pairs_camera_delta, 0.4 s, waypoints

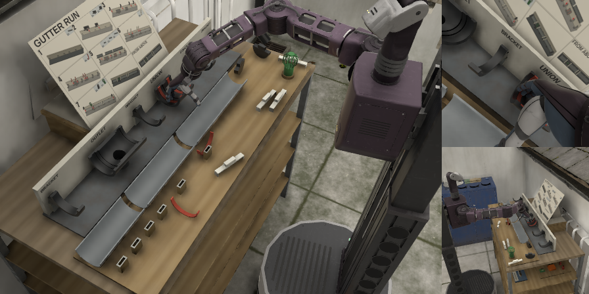R -120 -145 1497, 19 76 62, -85 -19 48, 81, tips 13 -17 100, 18 96 100, 4 97 102, -10 97 98, -24 95 81. Base. Camera 1116, 2 -66 -75

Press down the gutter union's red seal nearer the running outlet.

position x=+0 y=+8 z=+5 rotation rx=+0.2 ry=+0.0 rz=-0.1 thumb thumb_x=+0 thumb_y=+0 thumb_z=+0 index index_x=+0 index_y=+0 index_z=+0 middle middle_x=+0 middle_y=+0 middle_z=+0 ring ring_x=+0 ring_y=+0 ring_z=+0 little little_x=+0 little_y=+0 little_z=+0 | base forward=+0 left=+0 turn_left=+0.0
